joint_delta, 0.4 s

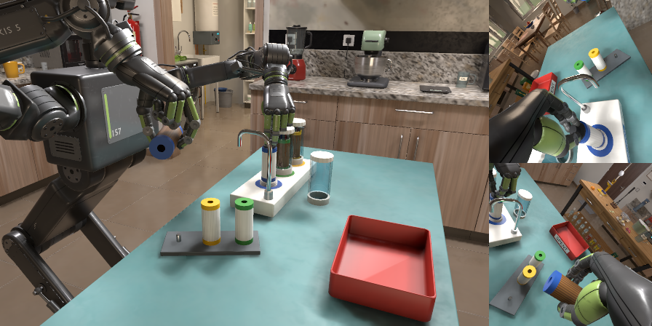R joints 146 68 -116 113 105 -72 22, 423 -269 253, -1 0 -100, 92 39 -1, 30, tips 15 22 124, 23 67 125, 6 68 125, -10 42 56, -22 41 51. L joints 103 43 -88 100 106 -62 -7, 480 80 162, 0 -1 -100, -43 90 -1, 6, tips 15 -33 124, 23 -54 126, 6 -53 125, -10 -43 56, -22 -42 51. Torso joints 342. Base. Camera 776 -760 432, -38 86 -35, 92 40 1

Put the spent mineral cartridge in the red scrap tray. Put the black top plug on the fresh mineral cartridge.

R501500500500500499500485t502515496i499492498m500492497r500500500l500500500 L498501503502497500501494t503485496i497512495m500503498r500500500l500500500 B500500500
